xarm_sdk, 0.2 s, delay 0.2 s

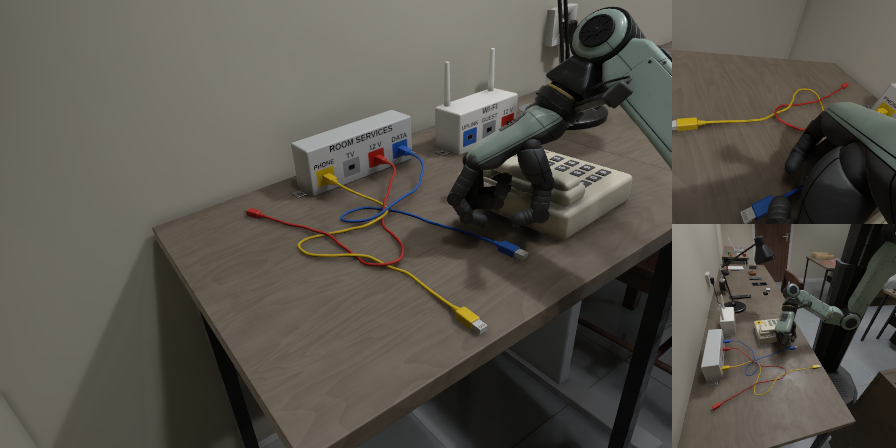R 196 -369 794, 14 25 -96, 87 -48 0, 16, tips 23 31 129, 23 81 130, 8 52 89, -13 48 80. Base. Camera 542 133 1172, -20 -84 -51, -95 29 -11
arm.set_servo_cartesian([196.3, -368.7, 794.0, 179.9, -16.9, 61.0])
arm.set_gripper_position(119)
arm.move_thumb(22.6, 31.5, 128.8)
arm.move_index(22.8, 81.3, 130.4)
arm.move_middle(7.8, 52.0, 89.2)
arm.move_ring(-13.4, 48.2, 79.6)
base.move(0.0, 0.0, 0.0)

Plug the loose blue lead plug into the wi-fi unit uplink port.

arm.set_servo_cartesian([191.5, -355.0, 764.8, 180.1, -17.3, 73.8])
arm.set_gripper_position(123)
arm.move_thumb(22.9, 30.7, 129.0)
arm.move_index(22.3, 81.3, 130.4)
arm.move_middle(7.8, 52.0, 89.3)
arm.move_ring(-13.4, 48.2, 79.7)
